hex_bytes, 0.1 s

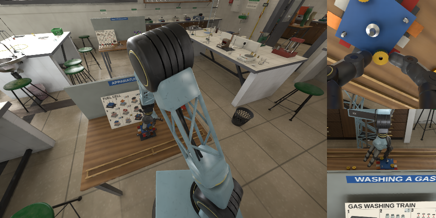R -106 751 510, 0 100 0, 64 0 77, 26, tips 0 -28 175, 30 115 165, 0 22 177, -30 112 167. Camera 1643, 0 73 69, 100 0 0

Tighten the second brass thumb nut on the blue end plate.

8008008007FE7FE56BD2F8008008008008187EA80081C8068008327DA
